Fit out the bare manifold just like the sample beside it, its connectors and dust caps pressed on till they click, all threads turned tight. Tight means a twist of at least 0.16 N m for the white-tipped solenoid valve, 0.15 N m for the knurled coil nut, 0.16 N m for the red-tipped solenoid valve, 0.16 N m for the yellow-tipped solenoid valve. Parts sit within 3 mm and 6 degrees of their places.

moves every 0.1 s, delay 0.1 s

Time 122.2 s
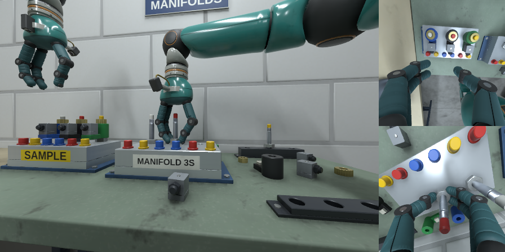C500 R493506327500600500423500564018t500482645i512516646m488519646e559452296 L410470325500600500600500491044t500532646i512470647m488470647e376442266 E506500

R501499502500558500500
R501499502500557500500
R502499501500557500500e498492499
R502499501500557499500
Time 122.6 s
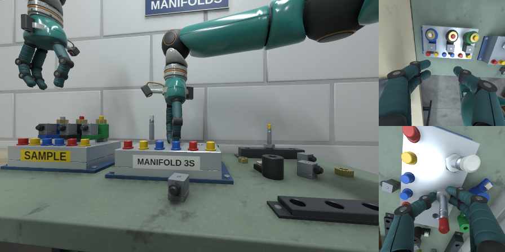C500 R492506327500600500488500599018t500482645i512516646m488519646e559450295 L410470325500600500600500491044t500532646i512470647m488470647e376442266 E506500

R502499501500557499500
R502499501499557500500e499490497
R502499501499555500500t500509497i500494498m500493498
R502499500500546500500t500502500i500499500m500498500
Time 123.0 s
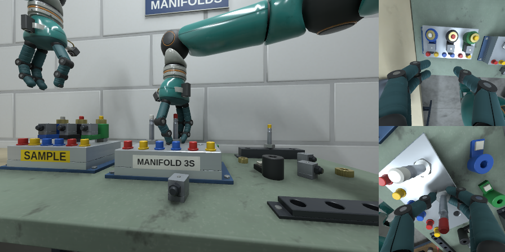C500 R492506328500600500574500567018t500482645i512516646m488519646e558446294 L410470325500600500600500491044t500532646i512470647m488470647e376442266 E506500

R501499500500534499500t500499500i500501500m500501500
R501500499500518500500t500498500i500503500m500503500
R501500499500506500500t500497499i500504500m500504500
Rt500496499i500507500m500505500
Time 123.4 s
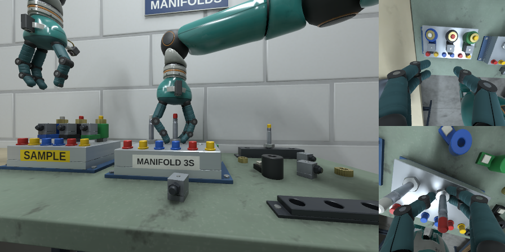C500 R492506328500600500595500532022t500479646i512517647m488521646e558445294 L410470325500600500600500491044t500532646i512470647m488470647e376442266 E506500

Rt500495500i500507500m500503500
Ri500505500
R500500500500494500500
R500500500500481500500
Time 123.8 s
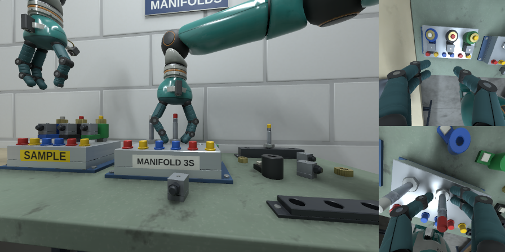C500 R492506328500600500595500532033t500474645i512525647m488525646e558445294 L410470325500600500600500491044t500532646i512470647m488470647e376442266 E506500

R500500499500466500500
R500500499500454500500e501504501
R501500499500447500500
R501500500501444500500
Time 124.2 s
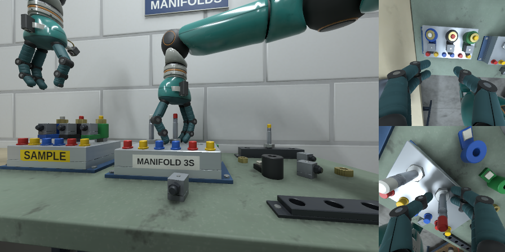C500 R492505327500600500563500577034t500474645i512525647m488525646e559447294 L410470325500600500600500491044t500532646i512470647m488470647e376442266 E506500

R501500500501443500500e502507502
R501500500500443500500
R501500500500443500500e502505501
R501500500500444500500
